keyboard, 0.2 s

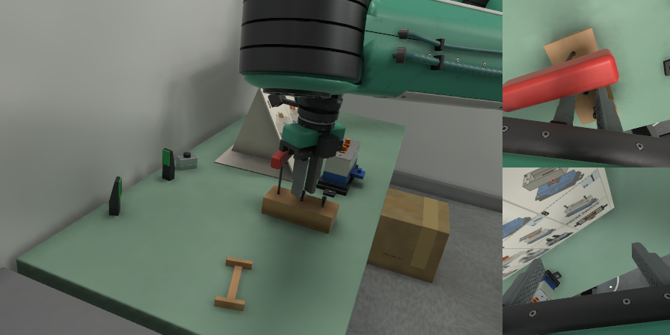R 240 188 1203, 0 100 0, 67 0 74, 110. L 138 356 730, 0 100 0, 80 0 61, 23. Camera 1217, 5 41 91, 99 -12 0

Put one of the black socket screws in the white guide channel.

L> x23
